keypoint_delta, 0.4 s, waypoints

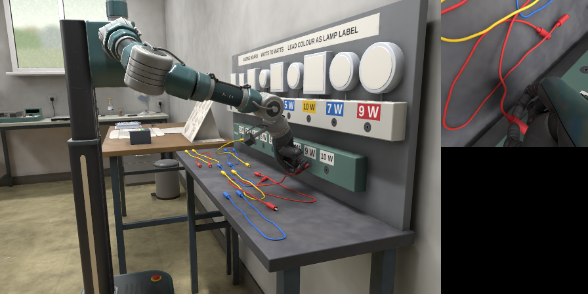R 234 239 898, 71 65 -26, -18 53 83, 0, tips 18 36 106, 19 57 108, 7 45 62, -10 43 55, -22 42 51. Base. Camera 1085, 0 18 98, 100 3 0

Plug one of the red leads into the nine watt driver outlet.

R503494505499502503501497495t502512494i501489493m500500500r500500500l500500500 B500500500
